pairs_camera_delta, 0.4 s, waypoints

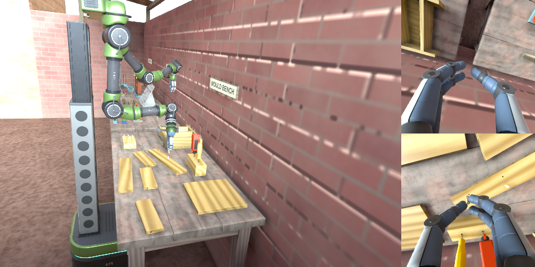R -188 89 1572, -8 95 31, -21 -32 92, 1, tips 0 -10 146, 12 9 147, -12 8 146. L -261 -396 2318, -8 95 31, -51 -31 81, 9, tips 0 13 145, 12 -12 147, -12 -12 146. Base. Camera 745, 8 -95 -31

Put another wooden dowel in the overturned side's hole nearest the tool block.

R: position x=-2 y=+34 z=+12 grip=-1 thumb thumb_x=+0 thumb_y=+1 thumb_z=-1 index index_x=+0 index_y=-2 index_z=-1 middle middle_x=+0 middle_y=-1 middle_z=+1 | L: position x=-3 y=+34 z=+12 grip=+1 thumb thumb_x=+0 thumb_y=+1 thumb_z=+1 index index_x=+0 index_y=+0 index_z=+0 middle middle_x=+0 middle_y=+0 middle_z=+0 | base forward=+0 left=+0 turn_left=+0.0
